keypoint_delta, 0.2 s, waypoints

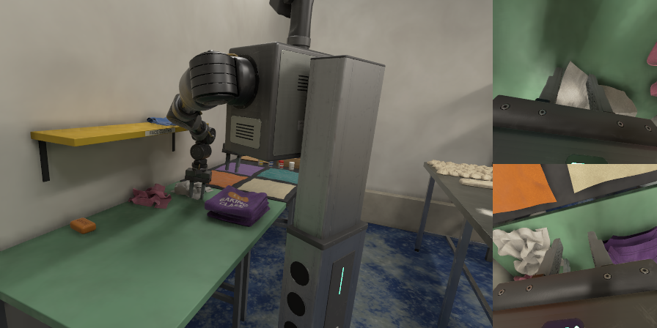R -50 346 1344, -9 99 -7, 91 5 -42, 42. L -201 453 1235, -8 100 1, -99 -8 11, 39. Base. Camera 467, 1 23 97, 100 -6 0

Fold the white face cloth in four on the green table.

R499501501501499499501499499 L501504500493499500502500499 B500500500
